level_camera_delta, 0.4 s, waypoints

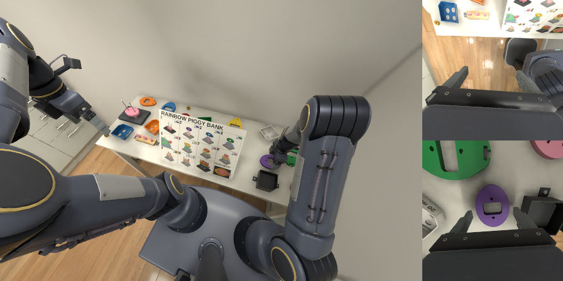R 337 707 323, 1 100 0, -17 0 -98, 93. L -371 339 269, 0 100 0, 93 0 -37, 110. Base. Camera 750, 0 85 53, 100 0 0

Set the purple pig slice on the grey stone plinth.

R500522500500500500500 L500500500500500500500
